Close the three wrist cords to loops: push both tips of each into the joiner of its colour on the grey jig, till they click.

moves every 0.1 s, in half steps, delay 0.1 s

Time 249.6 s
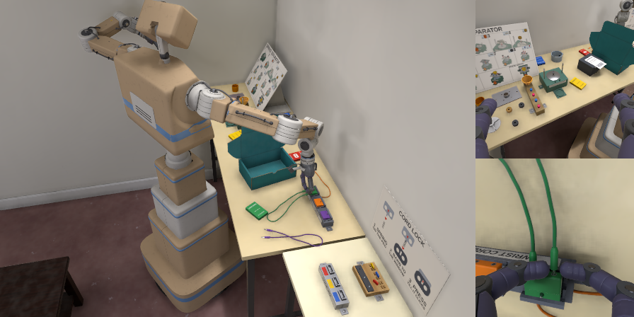C538 R570775545504598480478520595011t500486630i500513631e541677523 L406683720585546476477492403126t500575646i500426647e316656685

R487498496492502498500i500499500
R492498498t500501500
hold
hold
R499498498t500502500i500498500
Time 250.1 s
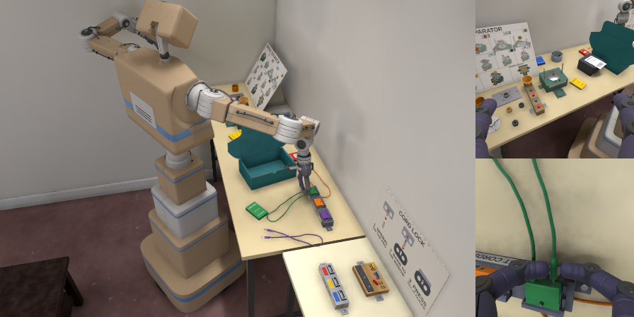C538 R567775545506597475480526594010t500487630i500513631e542678524 L406683720585546476477492403126t500575646i500426647e316656685

R497500497500498500500t500504500i500495500
Rt500504500i500495500
R499498498t500504500i500495500
Rt500499500i500499500
Rt500502498i500495496
Rt500503498i500493496
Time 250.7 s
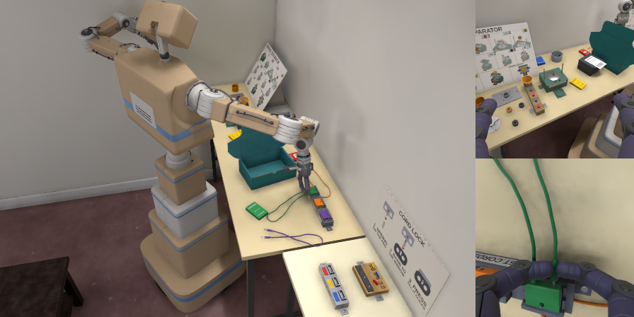C538 R567775545506597475479526594003t500490630i500509631e542678524 L406683720585546476477492403126t500575646i500426647e316656685

Ri500494497
R502498499t500504498i500493497
R512498501i500492496
R522498504t500505497i500492495
R522498504i500491494
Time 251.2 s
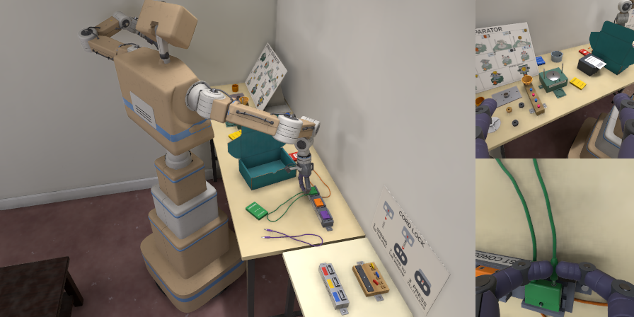C538 R568775545506597475479526594002t500490630i500509631e542678525 L406683720585546476477492403126t500575646i500426647e316656685

R518500501
R515500500t500507496i500489493
hold
R504500499i500488493
R497500497t500508495i500487493
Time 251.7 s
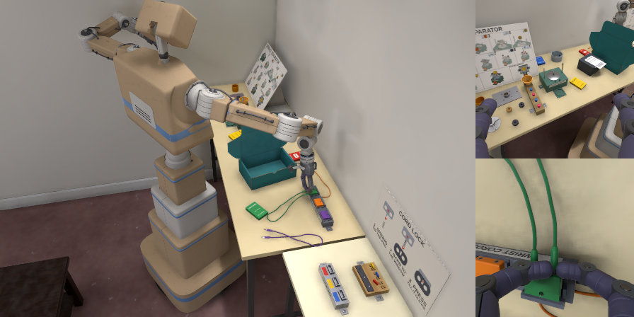C538 R571775545505597474479526594002t500490630i500509630e542679527 L405683721585546475477492403126t500575646i500426647e316656685

R491500495i500486492
R489500495t500509494
Rt500510494i500485491
R493500496
Rt500511493i500483490
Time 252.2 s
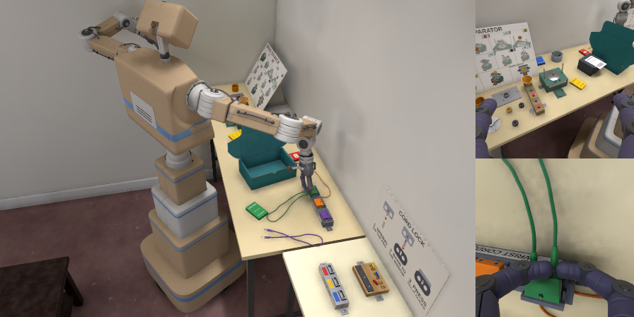C538 R570775545506597475479526594002t500490630i500509631e542678526 L406683720585546476477492403126t500575646i500426647e316656685

hold
Rt500512492i500482488
hold
R506498500t500513491i500481487
R513498499
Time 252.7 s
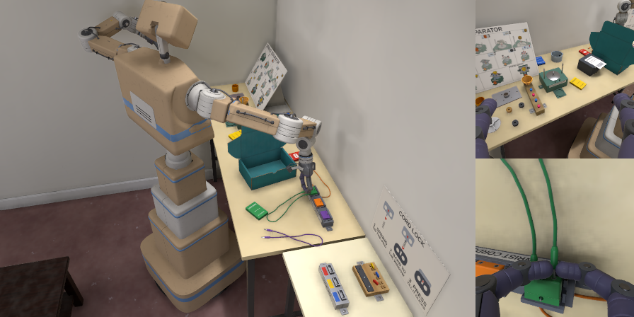C538 R569775545506597475479526594002t500490630i500509631e542678526 L406683720585546475477492403126t500575646i500426647e316656685

R510498501t500513490i500479485
hold
R506500500t500514490i500478484
hold
Rt500511492i500482488
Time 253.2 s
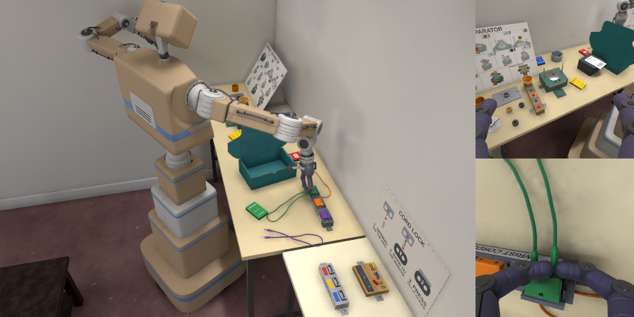C538 R571775545506597474479526594002t500490630i500509631e542679527 L405683721585546475476492403126t500575646i500426647e316656685

Rt500504498i500493497
Rt500499500i500501500
Rt500497500i500503500
Rt500495500i500505500
hold
hold
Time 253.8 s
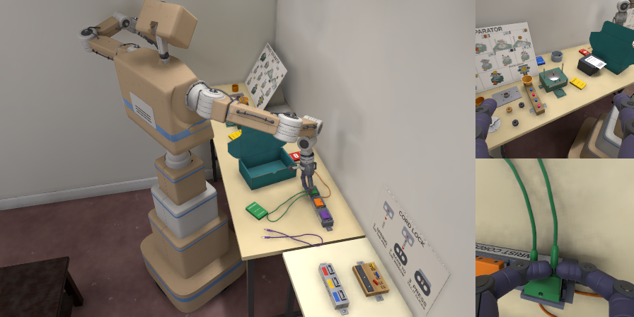C538 R571775545506597475479526594005t500488630i500509630e542679527 L406683721585546475477492403126t500575646i500426647e316656685

Rt500498500i500505502
R502498499
R490498497t500498501i500505503
R476496495i500505503
R467496491t500500501i500502501
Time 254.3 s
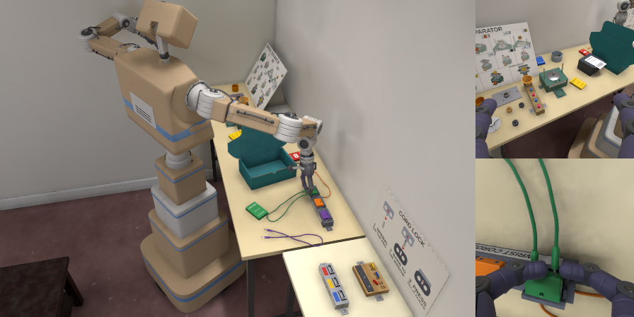C538 R570775545506597475479526594012t500485630i500513631e542678526 L406683721585546475477492403126t500575646i500426647e316656685

R469496491t500501500i500499499
R481496495
Rt500501499
hold
hold
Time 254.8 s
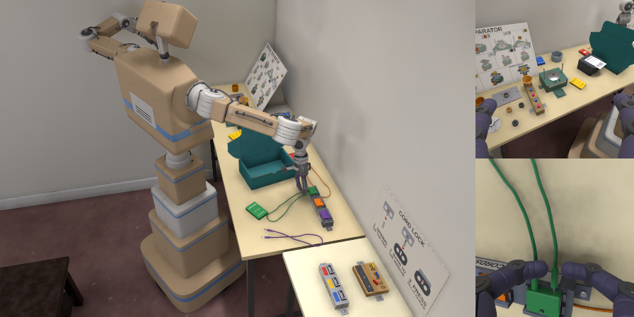C538 R564774544506597475479526594013t500485630i500514631e541678522 L406683720585546476477492403126t500575646i500426647e316656685

R496498499t500504500i500494500
hold
Rt500504500i500494499
Rt500504500i500494499
R504498501i500495500
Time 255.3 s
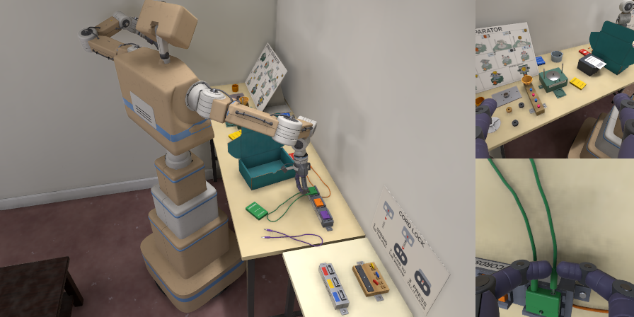C538 R564774544506597475479526594003t500489630i500509631e541678522 L406683720585546475477492403126t500575646i500426647e316656685

R510498501t500504500
R512498501t500502500i500499500
R512498501t500502499i500496498
R510498501t500502498
R508498500t500503497i500494496
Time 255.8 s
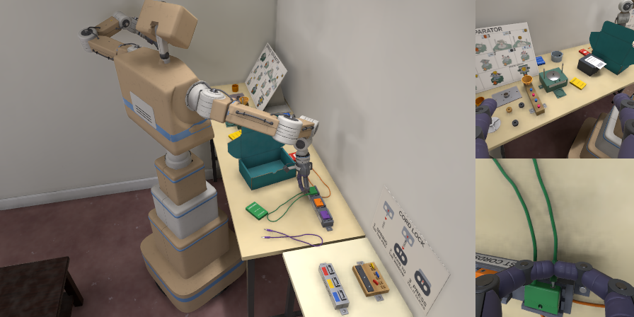C538 R567774545506597475479526594000t500492631i500506631e541678524 L406683720585546476477492403126t500575646i500426647e316656685

R506498500
Rt500503498
R495500496
R489500495
hold
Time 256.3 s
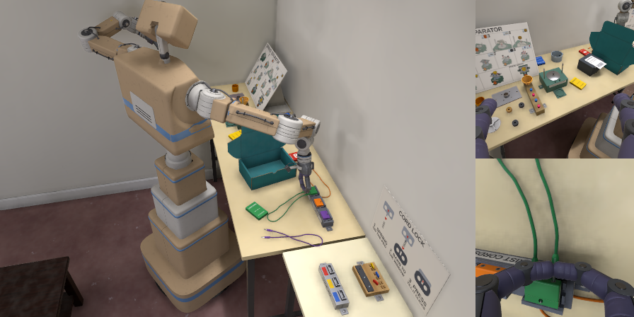C538 R568774545506597475479526594000t500492629i500505630e542678524 L406683720585546475477492403126t500575646i500426647e316656685

hold
Rt500504498i500494497
Ri500493497
hold
Rt500502499i500497498
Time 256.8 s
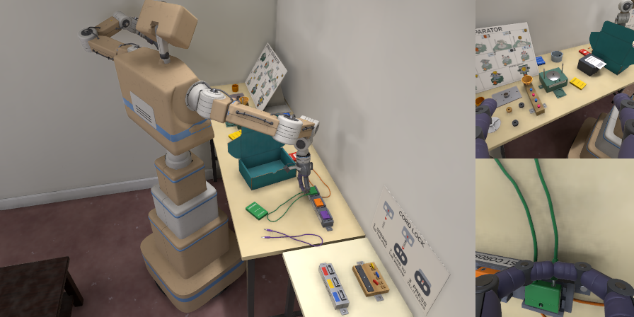C538 R567774545506597475479526594000t500492630i500504630e541678524 L406683720585546475477492403126t500575646i500426647e316656685

Rt500497500i500504500
Rt500494500i500509500
Rt500494500
R498498499i500507501
hold
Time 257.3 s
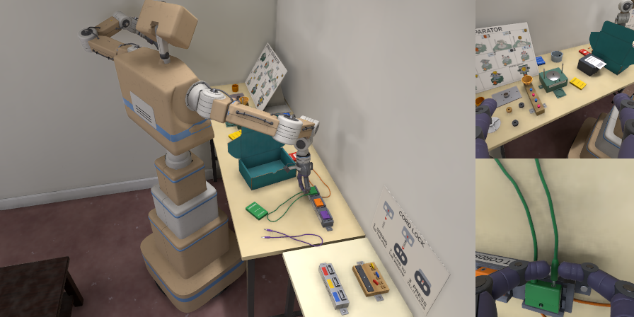C538 R567774545506597475479526594009t500486630i500512630e541678524 L406683720585546476477492403126t500575646i500426647e316656685

Ri500501500
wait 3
R501500498
R503502497
hold
R499498498500502500500
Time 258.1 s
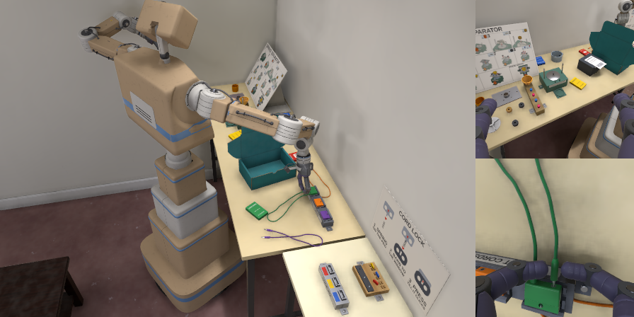C538 R567775545506597475479526594012t500485630i500514630e541678524 L406683720585546476477492403126t500575646i500426647e316656685

R498498499
hold
hold
hold
R501498498510500503500
R501498498519500505500
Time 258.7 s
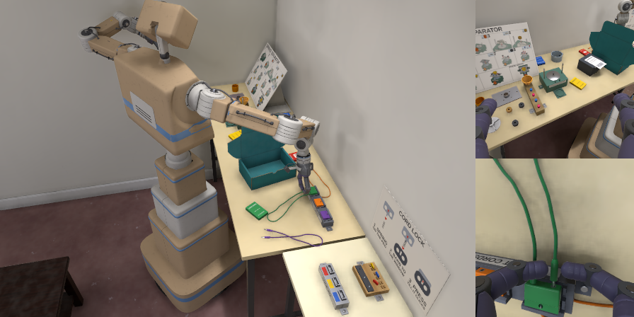C538 R567775545505597476479525595012t500485630i500514630e541679524 L406683720585546475477492403126t500575646i500426647e316656685

R501498496524500505500
R501500498522500504500
R501498498513500504500
R501498498
Rt500499501
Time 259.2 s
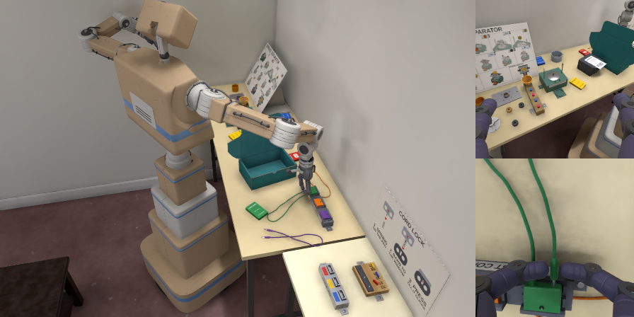C538 R567775545501600491479509597011t500486629i500514630e539677516 L406683720585546476477492403126t500575646i500426647e316656685

hold
R501500498499500498500
R499502498493498488500t500499501
R497502497488498478500
R497504497483500472500t500499502
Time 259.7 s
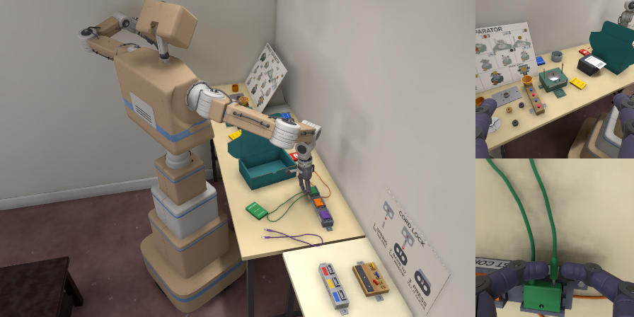C538 R568775545508599488479514597011t500486629i500514630e538677516 L406683720585546475477492403126t500575646i500426647e316656685

R497504497484500475500
R498502499490498485500
R499500498
R501498498501500498500
hold
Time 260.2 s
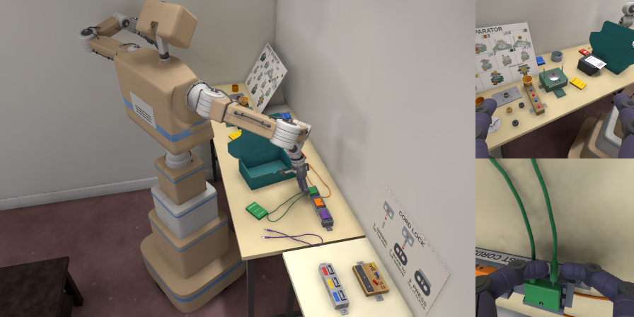C538 R567776545522595478481526595012t500486631i500514630e539679518 L406683721585546475477492403126t500575646i500426647e316656685

Rt500498500
Rt500505500i500495500
R499500498
R499500498t500505500i500495500
Rt500499500i500495500
Rt500505496i500491494
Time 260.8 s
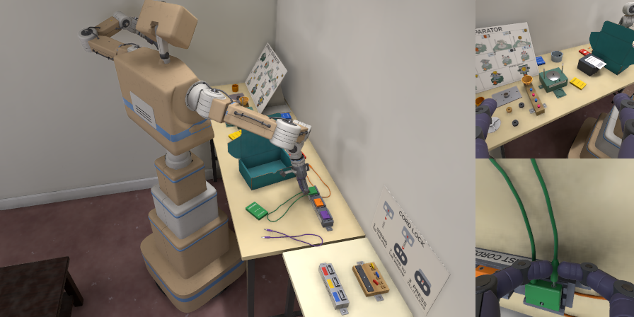C538 R568776545522595479482525595004t500490631i500510631e539679518 L406683720585546476477492403126t500575646i500426647e316656685

Rt500503497i500495496
Rt500504498i500496498
Ri500496498
R499498498499500502500
R501496498496502513500
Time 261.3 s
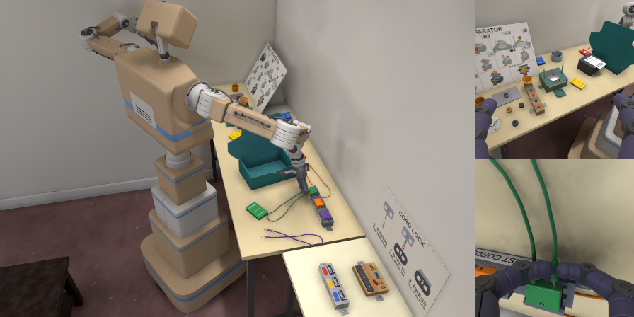C538 R568776544522595479482525595002t500490630i500509630e539679518 L406683720585546475477492403126t500575646i500426647e316656685

R500494500495504526500
R502492501494502528500e515496542
R502492501495502524500e515492542
R502494501497502510500e508492523
R501498498499500496500i500494497
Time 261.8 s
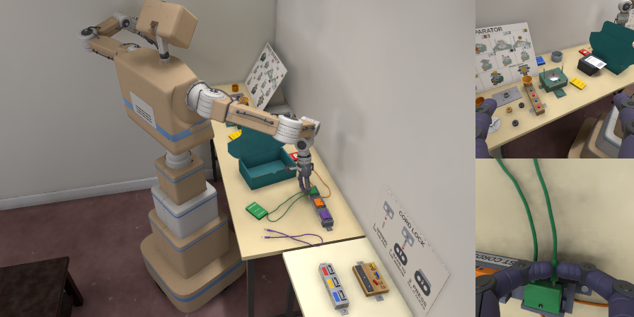C538 R567775545503597475479525594002t500490630i500509630e542678525 L406683720585546476477492403126t500575646i500426647e316656685

R501498498502500494500
Rt500505498i500492496
hold
Rt500506496i500490494
R499500498501500498500
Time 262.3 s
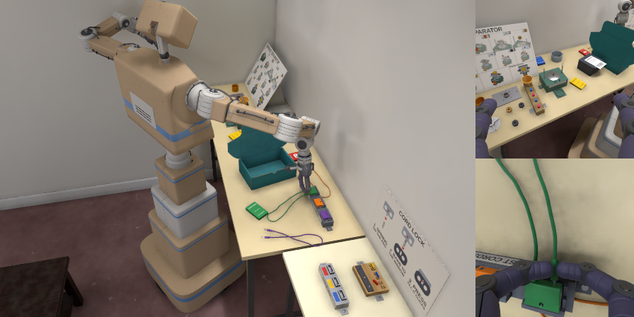C538 R568775545505597475479526594002t500491630i500509631e542677525 L406683720585546476477492403126t500575646i500426647e316655685

R501500498507500491500t500507496i500488493
R501500498514500485500i500488492
R502500499511500489500t500508495i500487492
R504498499i500486491
Rt500509494
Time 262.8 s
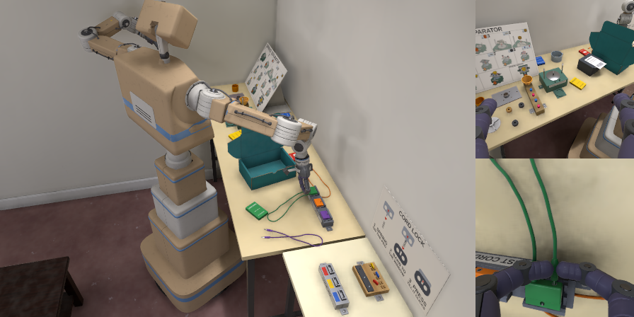C538 R568775545512597481481521596002t500491630i500509631e540677519 L405683720585546475476492403126t500575646i500426647e316655685

R504498501i500485490
Rt500510494i500484490
Ri500483489
Rt500511493i500483488
R506498500i500482487
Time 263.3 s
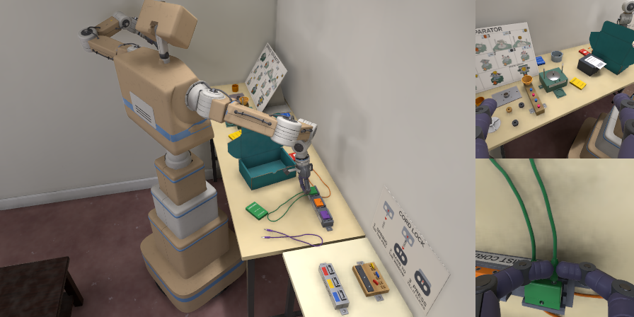C538 R568775545512597481481521596002t500491630i500509631e540677519 L406683720585546475477492403126t500575646i500426647e316655685

R510496501t500512492i500481487
Ri500481486
R508498500
Rt500513491i500479485
hold
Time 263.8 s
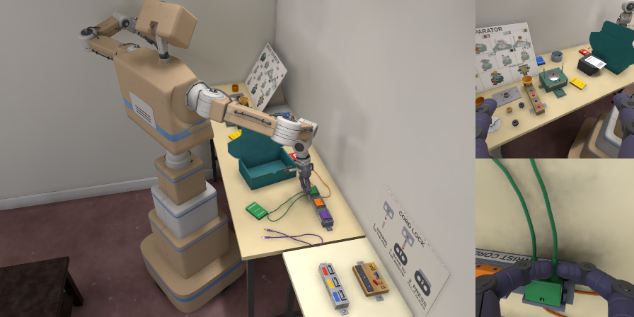C538 R569775545512597481481521596002t500491630i500509631e540677520 L406683721585546475477492403126t500575646i500426647e316655685

Ri500478484
R508500500501500498500t500514490i500477483
R512498501
R512498501t500515489i500476481
R516498502
Rt500516489i500475480
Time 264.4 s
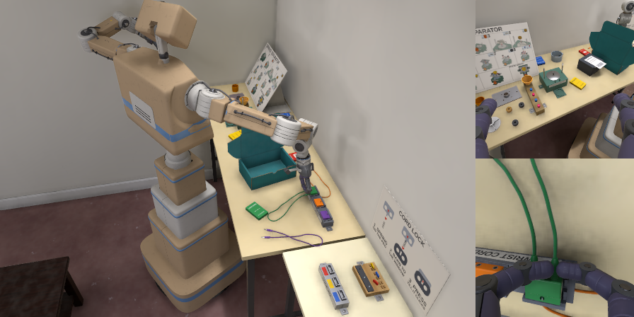C538 R570775545513597481481521596002t500491630i500509631e540677520 L405683720585546475476492403126t500575646i500426647e316655685

R516498502
Ri500474478
Rt500517487i500473479
hold
Ri500472477
Rt500518486
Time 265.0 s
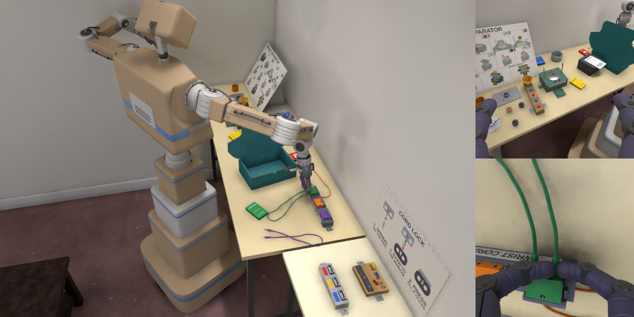C538 R570775545513597481481521596001t500492630i500509631e540677520 L405683720585546476476492403126t500575646i500426647e316656685

R512498501i500471476
R508500502
R504500501499500502500t500519485i500470474
R502498501500500508500
R500498500498500514500
R500498500495500517500
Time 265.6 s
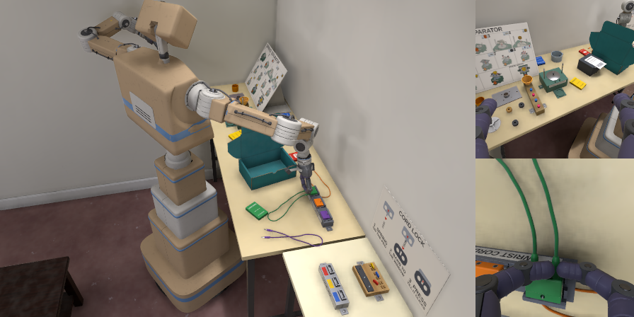C538 R570775545511598481481521596001t500492630i500509631e540677520 L406683720585546476477492403126t500575646i500426647e316655685

R500498500496500515500
hold
R497500497
R497500497
hold
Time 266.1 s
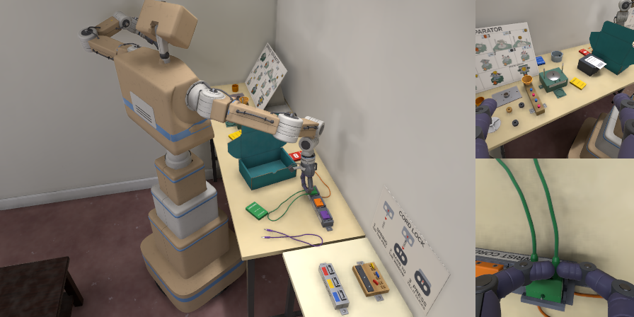C538 R570774545502598479479521595001t500492630i500509631e542677525 L406683721585546475477492403126t500575646i500426647e316655685

hold
Rt500510493i500482489
Rt500501500i500499500
Rt500498500i500502500
Rt500496500i500504500
Rt500491500i500508500
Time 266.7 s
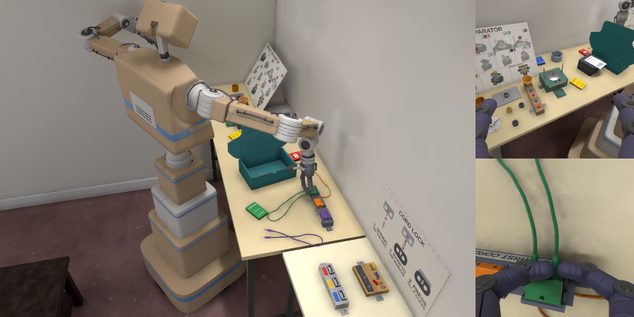C538 R570775545502598479479521595004t500490630i500511631e542677525 L406683720585546475477492403126t500575646i500426647e316655685

hold
Ri500504499
hold
hold
hold
R499482502t500499501
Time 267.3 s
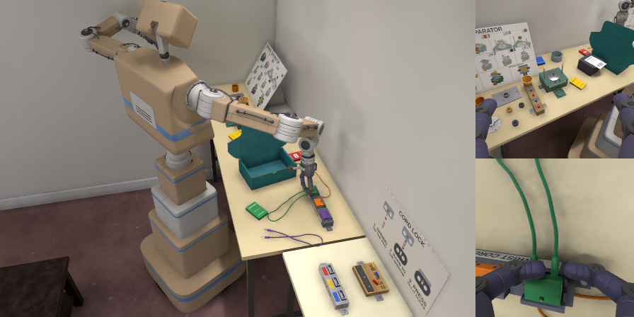C538 R570775545502598479478521595018t500483629i500517630e542677525 L406683720585546475477492403126t500575646i500426647e316655685

R498454508e503474497
R493444502502492499500e499462481
R486458490505480495500e488470459
R479476480506470493500
R476492473502466492500
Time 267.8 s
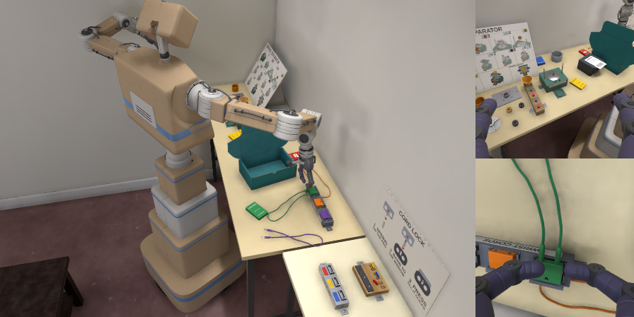C538 R568765545507598482469519593019t500482630i500517630e541671520 L406683721585546475476492403126t500575646i500426647e316655685

R476502468497464495500
R476502468495464496500
R474502466495464496500
R474502466493464496500
R473500463491464495500
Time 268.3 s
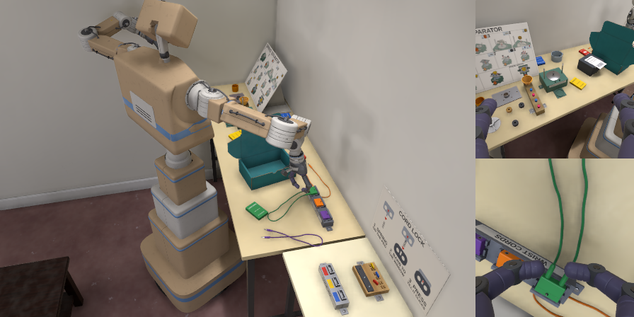C538 R562765536517597483441524577019t500482630i500517630e535670507 L406683720585546475476492403126t500575646i500426647e316655685

R474500466493464496500
R475500464493462494500
R475500464493464494500
R474500466495464495500
R473502463495462495500
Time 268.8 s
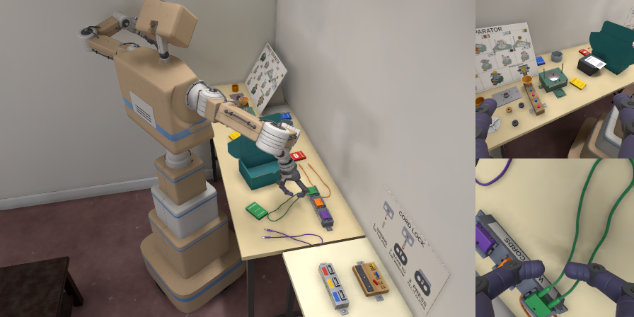C538 R555766527528595484420533550019t500482630i500517630e527668497 L406683720585546475477492403126t500575646i500426647e316655685

R476500466497464497500e447490452
R476500466500462500500
R476500468503462505500
R475498470502464509500
R479500471503464511500
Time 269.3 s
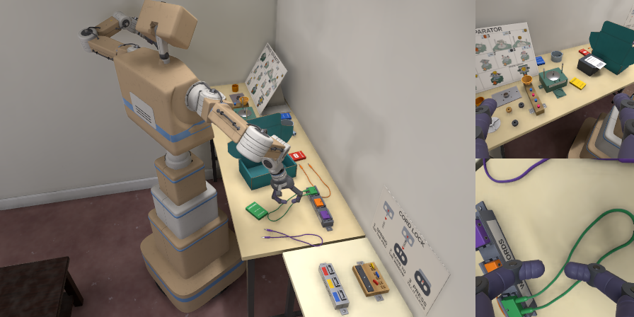C538 R549766518532595494407533519019t500482630i500517630e512664484 L406683720585546475477492403126t500575646i500426647e316656685

R480500474503464513500
R480500474500464515500
R480498476500466515500
R480498476498466514500
R480500474498464514500
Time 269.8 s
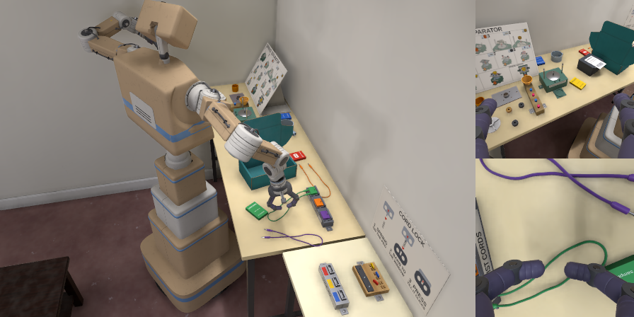C538 R543767512520598503403520487019t500482630i500517630e503660480 L406683720585546475476492403126t500575646i500426647e316656685

R480500474496464513500
R480500476496466513500e498498499
R480500476494466513500e502498501
R480500476494466513500e507500504
R479500478492466512500
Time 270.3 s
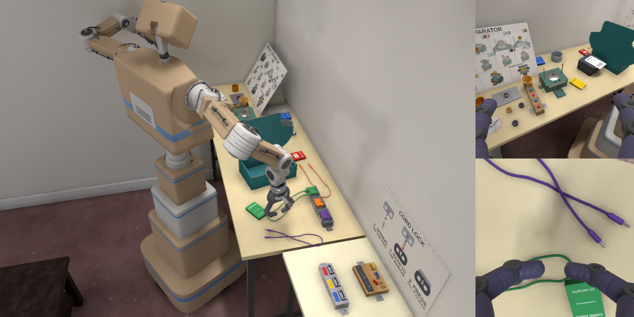C538 R537767505506600503411507454019t500482630i500517630e502658479 L406683720585546476477492403126t500575646i500426647e316655685

R479500478492466512500
R479498478490466512500
R482500476490466512500
R481500478491468510500
R486500484492474506500
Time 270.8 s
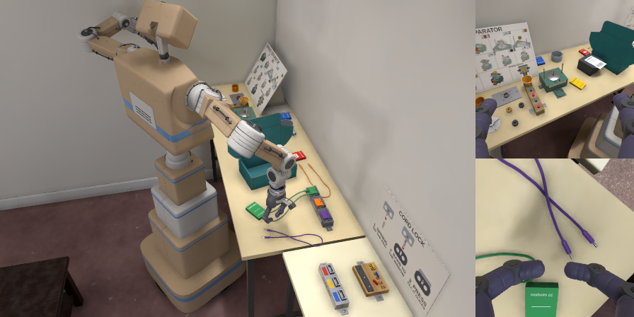C538 R531768498495600496431493428019t500482630i500517630e505657481 L406683720585546476477492403126t500575646i500426647e316656685

R491498489495484503500
R495498495498494501500
hold
hold
R498520499
